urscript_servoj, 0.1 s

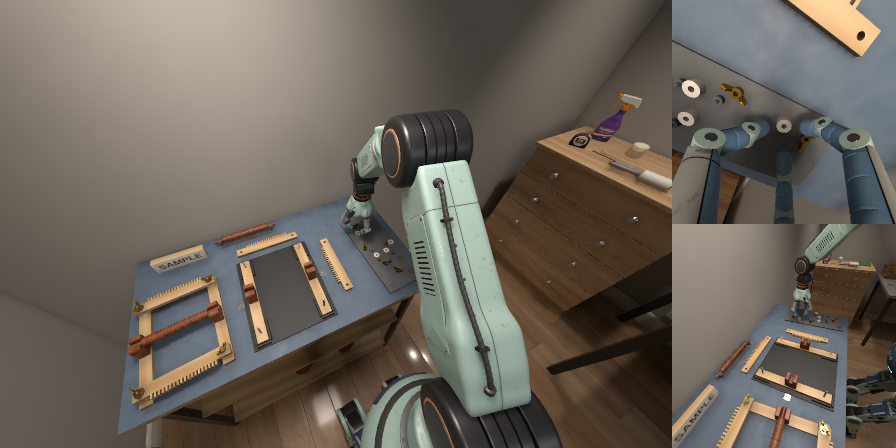R joints 14 41 87 3 44 -16, 534 -140 53, 0 0 -100, 100 1 0, 39, tips 0 -27 146, 24 14 147, -24 14 146. Torso joints 281. Base. Camera 44 177 710, 61 -28 -74, -42 -91 0
servoj([0.2489, 0.7228, 1.5195, 0.0496, 0.7707, -0.2875])
rq_move(185)
set_thumb([0.000, -0.027, 0.146])
set_index([0.024, 0.014, 0.147])
set_middle([-0.024, 0.014, 0.146])
set_torso([0.281])
set_base([0.000, 0.000, 0.0000])

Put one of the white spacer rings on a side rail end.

servoj([0.2483, 0.7465, 1.5200, 0.0507, 0.7462, -0.2884])
rq_move(196)
set_thumb([0.000, -0.025, 0.146])
set_index([0.021, 0.012, 0.146])
set_middle([-0.021, 0.013, 0.146])
